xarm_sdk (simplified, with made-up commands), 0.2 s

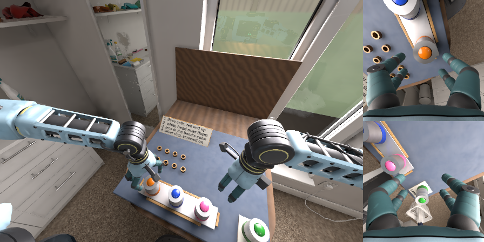R 308 -138 172, 0 0 -100, 70 -72 0, 69, tips 19 -43 131, 19 43 131, -19 43 131, -19 -43 131. L 322 163 119, 0 0 -100, -79 62 0, 71, tips 19 44 131, 19 -43 131, -19 -43 131, -19 41 131. Base. Camera 135 10 596, 72 9 -69, 13 -99 0
right.set_servo_cartesian([307.5, -137.7, 172.2, -179.8, 0.0, 44.1])
right.set_gripper_position(529)
right.move_thumb(18.7, -42.9, 131.0)
right.move_index(18.6, 42.8, 131.0)
right.move_middle(-18.6, 42.9, 131.2)
right.move_ring(-18.6, -43.3, 131.4)
left.set_servo_cartesian([321.5, 163.1, 118.9, -179.8, -0.1, -128.0])
left.set_gripper_position(540)
left.move_thumb(18.9, 44.5, 130.8)
left.move_index(18.6, -42.6, 130.7)
left.move_middle(-18.6, -42.7, 130.8)
left.move_ring(-18.6, 41.0, 130.7)
base.move(0.0, 0.0, 0.0)

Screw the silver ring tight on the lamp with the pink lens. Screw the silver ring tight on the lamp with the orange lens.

right.set_servo_cartesian([307.6, -137.5, 172.3, -179.8, 0.0, 44.1])
right.set_gripper_position(532)
right.move_thumb(18.7, -42.6, 131.0)
right.move_index(18.6, 43.1, 131.0)
right.move_middle(-18.6, 43.3, 131.2)
right.move_ring(-18.6, -43.8, 131.2)
left.set_servo_cartesian([350.7, 190.4, 159.6, -180.0, 0.0, -119.8])
left.set_gripper_position(537)
left.move_thumb(18.6, 43.6, 130.8)
left.move_index(18.6, -43.3, 131.1)
left.move_middle(-18.6, -43.6, 130.8)
left.move_ring(-18.6, 43.2, 130.5)
base.move(-0.1, 0.2, 0.0)
